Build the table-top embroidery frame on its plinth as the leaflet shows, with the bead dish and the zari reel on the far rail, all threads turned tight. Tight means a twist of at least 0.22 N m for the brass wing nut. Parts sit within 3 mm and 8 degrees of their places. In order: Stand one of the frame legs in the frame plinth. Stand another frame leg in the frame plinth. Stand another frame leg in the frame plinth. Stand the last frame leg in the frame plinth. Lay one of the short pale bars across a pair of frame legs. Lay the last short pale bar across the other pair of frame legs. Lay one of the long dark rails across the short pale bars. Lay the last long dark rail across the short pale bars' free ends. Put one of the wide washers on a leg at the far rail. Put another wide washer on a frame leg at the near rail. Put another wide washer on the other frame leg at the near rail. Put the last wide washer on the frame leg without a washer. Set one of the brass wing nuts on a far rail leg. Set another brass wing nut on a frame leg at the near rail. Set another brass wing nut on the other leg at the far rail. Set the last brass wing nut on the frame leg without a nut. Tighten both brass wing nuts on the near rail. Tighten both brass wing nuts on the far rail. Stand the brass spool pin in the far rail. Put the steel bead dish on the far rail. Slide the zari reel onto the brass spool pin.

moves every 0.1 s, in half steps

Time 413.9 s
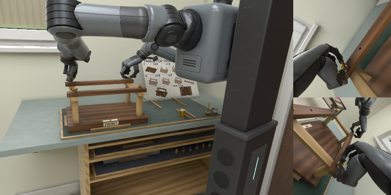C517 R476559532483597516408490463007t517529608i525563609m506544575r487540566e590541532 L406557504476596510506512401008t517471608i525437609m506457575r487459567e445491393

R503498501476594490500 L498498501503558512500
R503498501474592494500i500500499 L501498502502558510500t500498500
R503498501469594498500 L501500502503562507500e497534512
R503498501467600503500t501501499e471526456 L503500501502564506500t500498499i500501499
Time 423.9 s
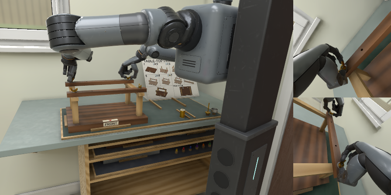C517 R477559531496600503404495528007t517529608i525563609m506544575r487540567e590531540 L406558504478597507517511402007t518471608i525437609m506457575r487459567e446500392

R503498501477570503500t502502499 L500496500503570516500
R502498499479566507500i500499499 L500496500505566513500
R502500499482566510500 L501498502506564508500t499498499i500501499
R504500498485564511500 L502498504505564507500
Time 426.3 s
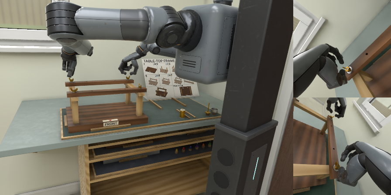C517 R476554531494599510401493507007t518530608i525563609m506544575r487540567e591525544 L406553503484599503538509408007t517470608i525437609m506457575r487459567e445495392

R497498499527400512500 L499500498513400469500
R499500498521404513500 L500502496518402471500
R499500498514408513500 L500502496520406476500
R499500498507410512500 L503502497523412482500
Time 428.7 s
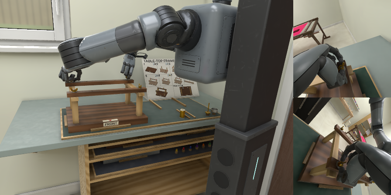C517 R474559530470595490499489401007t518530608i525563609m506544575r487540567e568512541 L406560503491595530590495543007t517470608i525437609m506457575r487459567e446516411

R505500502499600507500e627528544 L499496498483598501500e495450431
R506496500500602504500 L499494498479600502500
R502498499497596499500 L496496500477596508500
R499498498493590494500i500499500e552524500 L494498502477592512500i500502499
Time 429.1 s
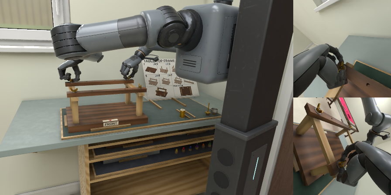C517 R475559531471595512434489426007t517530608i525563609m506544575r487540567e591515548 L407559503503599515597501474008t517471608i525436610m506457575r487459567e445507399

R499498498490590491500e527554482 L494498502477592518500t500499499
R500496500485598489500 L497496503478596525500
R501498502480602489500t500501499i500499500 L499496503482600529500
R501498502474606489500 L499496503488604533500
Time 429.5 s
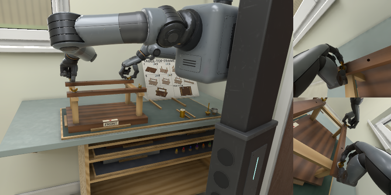C517 R476560532490599513401492489007t517529608i525563609m506544575r487540567e593526544 L406559503489599501555507417008t517471608i525437609m506457575r487459567e445500395

R501498502471600493500 L498496501494598531500
R501498502473584498500e483526481 L498496501499582524500i500502499e501456491
R503500501479568502500e481536471 L498496501503568518500
R503500501480562504500 L498496501504562516500t500498499
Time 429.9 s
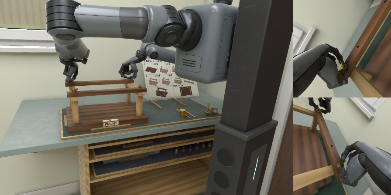C517 R477559531494600497412496547007t517530607i525562609m506544575r487540567e588534538 L406559504474596512498512401007t518470607i525438608m506457575r487459567e445492393

R502500499481558506500t501501500 L498496501503558512500
R502500499485556506500 L498496501503556507500
R502502499486554508500t502501500e489514485 L501496502504556505500t499499500e497536512
R502502499486556508500e482522473 L502496504504558505500i500500501e497562519
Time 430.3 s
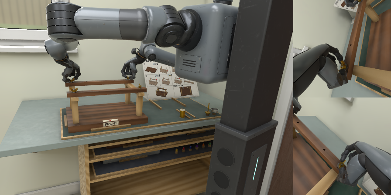C517 R477560531486598489438500578007t517530608i525562609m506544575r487540567e585540532 L406558504475594525458513410006t518470607i525438608m506457575r487459567e445494395

R504500498486574513500i500500499 L501498502502574504500
R503500497485592517500t501502499 L499498503500594500500t499499500
R500500496491594515500e452518453 L502498504496598495500
R500500496497588512500 L504500505490590496500t499500500i500501499
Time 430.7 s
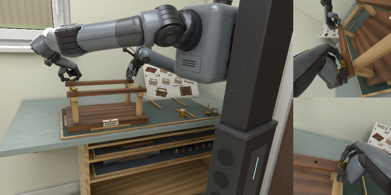C517 R477560530471595492489505599007t517530608i525562608m506544575r487540567e578546522 L406558505491594534416512446006t517469607i525437610m506457575r487459567e443506411

R501500497499570509500e449500463 L504498505490572498500
R501498497500538504500 L505496502493542499500
R500496500499500498500 L504496500497502499500t499500501
R501494502501458493500i500500501 L502496499504458500500i500500499
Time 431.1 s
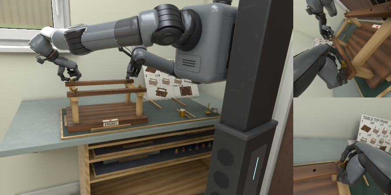C517 R476560531467594500514505599007t517530608i525562608m506544575r487540567e572546518 L407558506501595532405511470006t517470608i525438609m506457575r487459567e444506427

R500492504503430492500 L499494498510428502500
R502488504506414489500e553480558 L500488496508412503500
R501482502510404483500e546466563 L501482497505404502500t501500500i500500501
R499482503513408484500t499500500e536462554 L504482498502410499500
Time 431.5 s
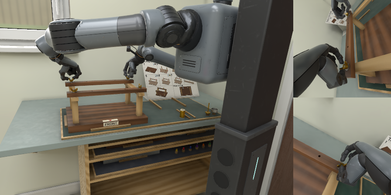C517 R477557531482598489453501588005t518531607i525562609m506544575r487540567e581542529 L405556505479594528443512419006t517469608i525437609m506457575r487459567e444503401

R497486503514422487500e526466541 L503486501500424496500
R497490503515432489500t499499501e519468535 L500490500500434494500
R498490501518436490500 L499492498499438492500
R497490499521436493500t500499500 L500490500498436490500
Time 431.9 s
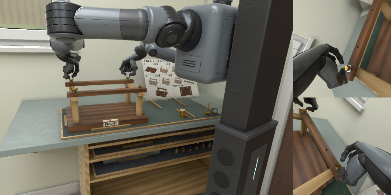C517 R476555531494600496416497554006t517531608i525563609m506544575r487540567e586535537 L405554504474596514489512401006t517470608i525437609m506457575r487459567e445494392

R497492499522434495500e511482515 L503492501498434486500e503526492
R498492501523430497500e518464527 L503494501499428483500e502546499
R499496498527416502500 L498500496502414475500
R499498498531402506500 L497500497507402471500
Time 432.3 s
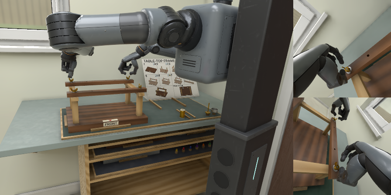C517 R476554531492599512400492498007t517530608i525563609m506544575r487540567e590527542 L406553503487599503547509412006t517470608i525437609m506457575r487459567e446500392

R499500498527398512500 L499500498513398469500
R498498501521400515500 L501500497518398471500
R500500500514402513500 L503502497522402475500
R499500498507406512500 L503502497525406481500
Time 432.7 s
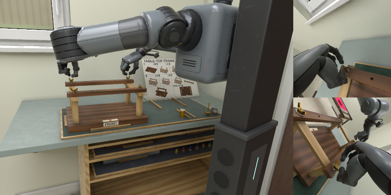C517 R475554532474595516423489437007t517530607i525562609m506544575r487540567e593518547 L407553503502599511591503459006t517470608i525437609m506457575r487459567e446509397

R497500499504404509500 L503502497524404485500e503540533
R499500498500398504500 L504502498525398492500
R498500496498394496500 L504506500523396497500e503540564
R498504494498394490500 L505508502517396499500
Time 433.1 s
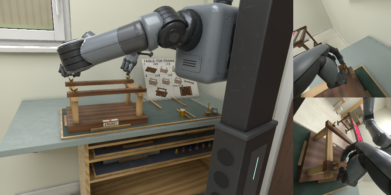C517 R474554531467594492494489401007t517530607i525562609m506544575r487540567e578514545 L407554503491595531592495539006t517470608i525437609m506457575r487459567e447517406

R499514492500422489500 L504518500509424501500e507530569
R501528493500464494500 L504534500503466501500
R504528498500516500500 L501528497496516500500
R505516502500566506500 L501512497490566498500
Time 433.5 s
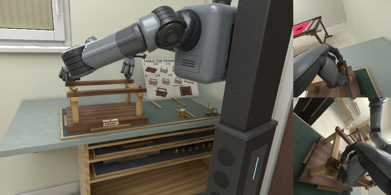C517 R474559530470595488506489401007t517530607i525562609m506544575r487540567e566512540 L407559503488594531587495549006t517470608i525437609m506457575r487459567e448522413

R506502504499594507500 L499500498484594498500
R505498502500602504500 L497496499479600502500t500500499
R502498499497602499500 L496496500476600506500
R499500498496596495500e564524503 L494498502474596511500i500501499
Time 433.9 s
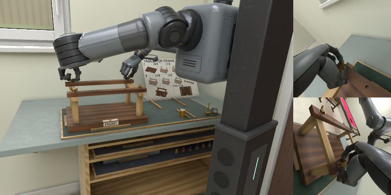C517 R475559531469595511438489422007t517529608i525563609m506544575r487540567e589518547 L407559503503598517598501480007t518470608i525437610m506457575r487459567e446513400

R500498500492594492500e537540489 L497498503474596515500
R502498499485598489500i500500499 L497496503477598523500
R502498499480602489500 L499496503481600527500
R500498500474604489500 L499498503485602532500
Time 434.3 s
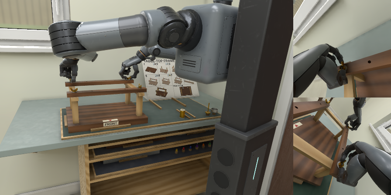C517 R476560532489598515402491483008t517529608i525563609m506544575r487540567e593527543 L406559503490600502560507420007t518471608i525437609m506457575r487459567e446505395

R501498502470604491500t501501500 L499498503492602532500t499499500
R503498501471592497500 L498496501498590527500
R503498501475578502500i500499500 L498496501502576521500
R503498501477570503500t501502499 L498496501503568516500
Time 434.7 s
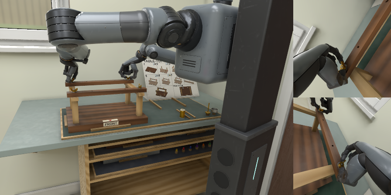C517 R477560531495600498411496545007t517530608i525563609m506544575r487540567e588536536 L406559504475596511500512401007t518470608i525437609m506457575r487459567e446498392

R502498499481566506500 L498498501503566512500
R502500499482564510500i500499500 L499498503504564509500t499499499
R502500499482562510500 L502496504505562507500e499544518
R502500499483568511500e478522468 L502496504504568505500e500568535
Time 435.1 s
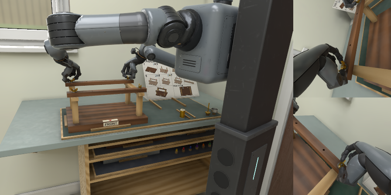C517 R477559531485598488441501581006t517530607i525562609m506544575r487540567e585542530 L406558504476594525455512412007t517470607i525438609m506457575r487459567e445500394

R501502497485584515500e470520465 L499500503503586501500
R503502497488596518500 L502500504499598498500t499498500
R500502496493594514500e449500472 L504498505494596496500e491512638
R500502496498586510500t501501500e445474497 L503498503490588496500t499499500
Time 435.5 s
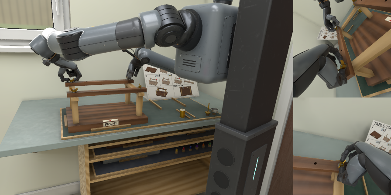C517 R477560530468595496503505600006t517531607i525562609m506544575r487540567e577546522 L406559505496594533410511458006t517469607i525437609m506457575r487459567e444509414

R499500498500558506500e459472506 L504496505490562498500
R500498500501524502500 L506496504495528498500
R500498500500506500500
Ri500501500
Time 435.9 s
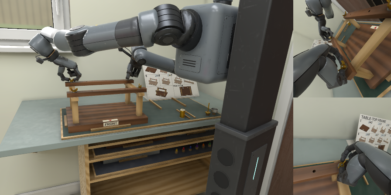C517 R477560531466594502521505598006t517530608i525562609m506544575r487540567e572542523 L407559505504595531403511476006t516470607i525437609m506457575r487459567e445507430

hold
Lt501500500
hold
R500500500 L503496501
hold
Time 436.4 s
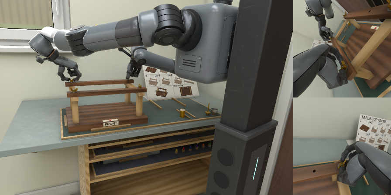C517 R477560530466594502521505598006t517530608i525563609m506544575r487540567e572542523 L407558505504595530403511477007t517470608i525438609m506457575r487459567e445507430

Rt502500500 Lt500499500
L500498500
hold
R500500500500492500500 L500498500501492502500
R499496503500464496500 L498498501505462502500
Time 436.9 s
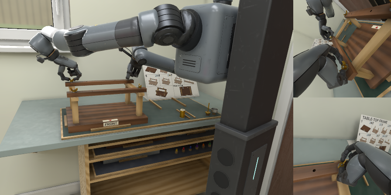C517 R477560530466594500515505599007t518530608i525563609m506544575r487540567e572542523 L407558506501595531405511471007t518470608i525438609m506457575r487459567e444507428

R497494503501436491500t501500500 L497498499510434502500
R499490503505416487500e552472556 L498492496510416502500e499492359
R499486503509406485500t499500500e549460560 L501484497507406501500e506464370
R500484504513408484500e541456552 L504484498504406498500e509442398
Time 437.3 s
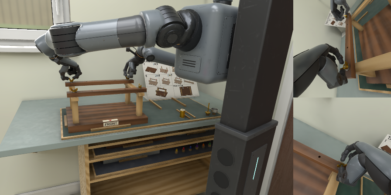C517 R476558531481597489455502589007t518530608i525563609m506544575r487540567e582537534 L406556505480594529440512421006t517470608i525438609m506457575r487459567e444505402

R500484504516420487500 L504486500500420496500e508436436
R499486503517432489500 L500488500500432494500
R496490502517436489500 L497490499499434492500
R496490500518434492500e507478512 L500492500498434490500e505494485
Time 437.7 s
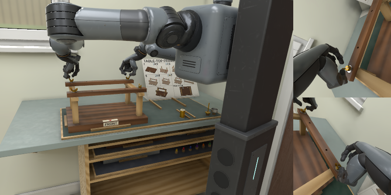C517 R476555531494600495417498556007t518530608i525563609m506544575r487540567e586529541 L405554504474596515488512401006t517470608i525438609m506457575r487459567e445494392

R497492499522432495500e518462523 L503492501499434487500e505530491
R499494498523430499500e522454527 L502496499499430483500e501554497
R500496500527418502500 L499498498501416476500
R498500501531404506500 L498500496505402470500
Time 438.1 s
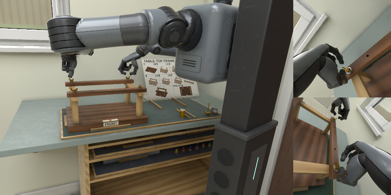C517 R476554531493599512400493500007t518530608i525563609m506544575r487540567e590521546 L406553503486599503545509411006t517470608i525438609m506457575r487459567e446502392

R497500499529398512500 L499500498513398469500
R499500498523400514500e516442523 L501502497518398471500
R500500500514408513500 L502502495520406476500
R501498502507414512500 L502500495521414483500
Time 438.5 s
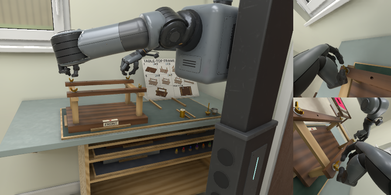C517 R475554531472595515426489434007t518530608i525563609m506544575r487540567e594511550 L407553503503599513593502463006t517470608i525438609m506457575r487459567e446511397

R500498500504416509500 L501502497521416487500
R499500498502410504500 L504504498522410491500
R498500496500404500500 L504504500523406492500e507540552
R498502494500398494500 L504506500519402499500e505532568
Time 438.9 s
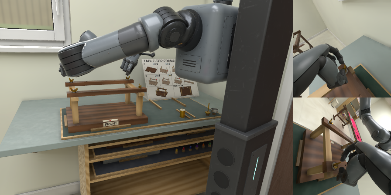C517 R475554531465594495483489402007t518530608i525563609m506544575r487540567e582510548 L407553503495595530596496529006t517470608i525438609m506457575r487459567e448520404

R498508494500404489500 L504510500513406501500
R500520494500438489500 L504524500505440502500
R502532495500482494500 L503534501500484500500
R504526500501538502500 L502524499493538499500
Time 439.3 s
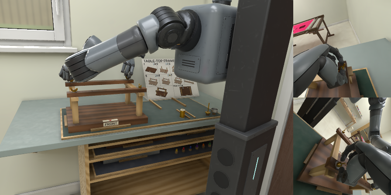C517 R474559530472595485514489402007t518530608i525563609m506544575r487540567e564508540 L407559503486594531583494556006t517470608i525438609m506457575r487459567e450526415

R505508502499580507500 L499506498488578498500
R508498503499598507500e628516546 L499496498483596501500
R504498500499600503500 L499496498477598503500
R502498499497592499500i500499500 L496498502476592506500
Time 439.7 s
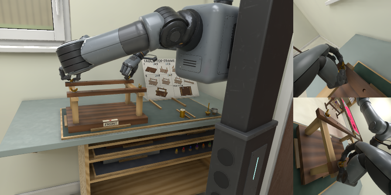C517 R475559531466594505455489411007t517530608i525564609m506544575r487540567e587512549 L407559503501597523600499501007t518470608i525437609m506457575r487459567e448518402

R499498498496584495500e550498509 L496500502478584509500t500501500
R499498498492582492500e531544491 L497500503478584514500
R501498497487590490500e512586471 L499498503479590522500
R501498502479602487500t500501499 L499498503479600528500
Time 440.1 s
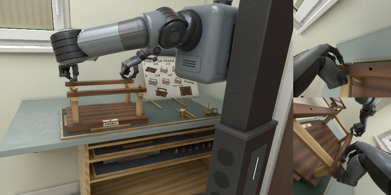C517 R476560532483597516407490464007t517529608i525563609m506544575r487540567e594519547 L406558503496600504574506433008t518471608i525437609m506457575r487459567e446510396

R501498502473608488500 L499498503485604532500t499499499
R501498502470604491500i500499499 L499498503492602532500
R503498501472592496500t501501499 L501498502498590527500t499498499
R503500501475580502500 L501496502502578521500
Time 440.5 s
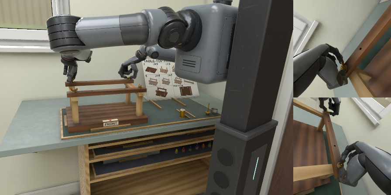C517 R476560531496600501406495535007t517529607i525562609m506544575r487540567e589531541 L406558504476597508511511401008t517471608i525437609m506457575r487459567e446502392

R503500501476572506500t501502500 L500496500503572516500
R504500500479568507500 L498496501505566511500t499498499
R504500498482566508500t502502500 L499496503505564507500
R502502499482566510500 L501498502504566505500t499498499e498538525
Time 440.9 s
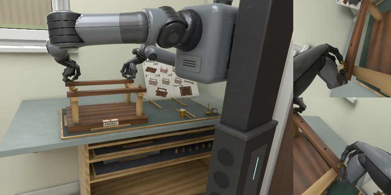C517 R477560531487599489434500575006t517531608i525562609m506544575r487540567e586538534 L406558504475594523462513408007t517470607i525437609m506457575r487459567e445499393

R501502497483578511500e472526464 L502498504502578504500
R503502497485594515500e461524458 L502498504500594500500
R500502496489596515500t501501499 L502498506497598497500
R500502496495590513500i500500501e443510457 L504498505491592495500
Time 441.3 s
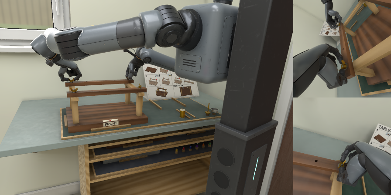C517 R477560530470595493493505600006t517531607i525562608m506544575r487540567e579544525 L406558505492593535414511450006t517469607i525437609m506457575r487459567e444508409

R500500496499578509500 L506498504487580495500t499499500
R499500498502546504500t501500500 L508498503490548498500
R500498500500508500500t502500500 L507498501497510499500
R501496502500466496500e522492527 L501496497503464501500
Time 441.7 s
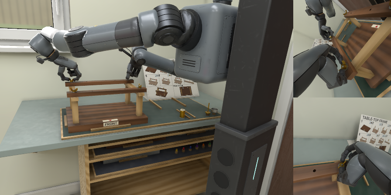C517 R476560530466594500515505599006t517530607i525562609m506544575r487540567e572544520 L407558506501595532405511471006t517469607i525438609m506457575r487459567e445507428

R499496503502434490500 L501494497507432501500
R499492503505416487500 L501490497509414501500t500500501e500490361
R500486504508404483500t499500500 L501486497504402500500t501501500e507464369
R500482504513404484500 L504484498502404499500t501501500e509442398
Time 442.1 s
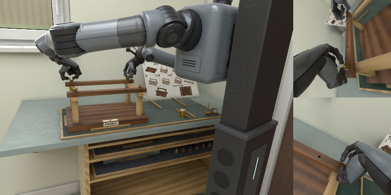C517 R476558531481597488455502589006t518530607i525562609m506544575r487540567e581540531 L405556505479594528441511420006t517469607i525438609m506457575r487459567e444505401

R499484503516418487500 L506486500500420496500e508436436
R499486503517430489500 L502488499500432494500
R496490502517434489500 L499492498499434492500
R496490500520434491500 L500492500499434487500
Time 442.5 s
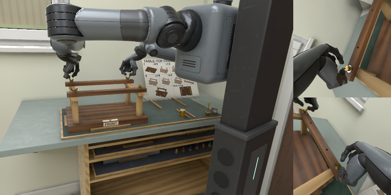C517 R476555531494600495416498554006t518530607i525562609m506544575r487540567e586532539 L406554504474596514490512401006t517470607i525438609m506457575r487459567e445495392

R497492499522434495500 L500492500500434485500
R500494500523430499500e522462526 L499494498499428483500e500508504
R498496501529416503500 L502498499501416476500
R497498499531404506500 L500498500506402469500
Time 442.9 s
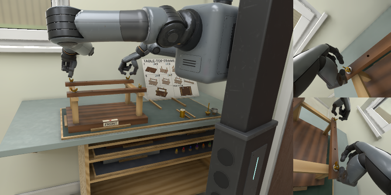C517 R476554532492599513400492498006t518530607i525562609m506544575r487540567e590524544 L406553503486599502547508412006t517470607i525438609m506457575r487459567e445496393

R499500498526402511500 L499500498513400469500
R500500500521402513500 L500500496519402473500
R500500500514406513500 L502502495520406476500
R500500500507410512500 L503502497522410480500e499528522
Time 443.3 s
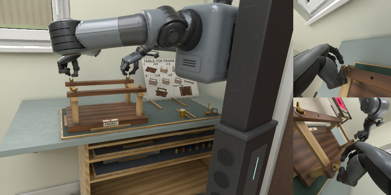C517 R475554531472595515427489433006t518530607i525562609m506544575r487540567e594515549 L407553503503599513594502465006t517470607i525438609m506457575r487459567e445504397

R498500501504410509500 L503502497524408485500
R497500499500404504500 L504502498525404492500
R498500494497398499500 L504504500522402495500
R498502494499396492500 L504506500519398499500e505550574
